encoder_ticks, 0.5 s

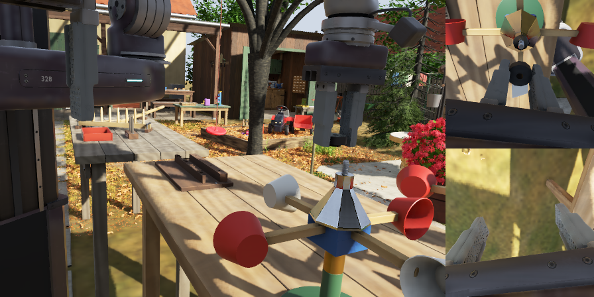R joints 13 0 26 125 0 29 10, 317 -248 322, 0 0 -100, 39 92 0, 94. L joints -13 34 21 82 0 44 145, 495 88 276, -2 0 -100, -74 -67 1, 30. Torso joints 907. Base. Camera 569 -396 349, -45 87 -21, 89 46 5
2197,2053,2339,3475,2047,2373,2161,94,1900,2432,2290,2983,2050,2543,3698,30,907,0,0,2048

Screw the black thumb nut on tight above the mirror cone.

2197,2054,2339,3474,2048,2373,2161,94,1894,2453,2279,2958,2049,2559,3705,20,907,0,0,2048
